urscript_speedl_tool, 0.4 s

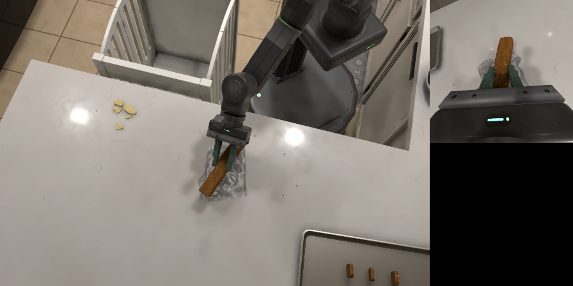R 14 1141 376, -19 63 -75, -91 16 37, 32. Camera 1212, -1 93 36, 100 1 0

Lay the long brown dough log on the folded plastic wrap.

speedl(in_tool([-0.058, 0.014, 0.048, 0.00, 0.00, 0.00]), a=5)
rq_move(184)
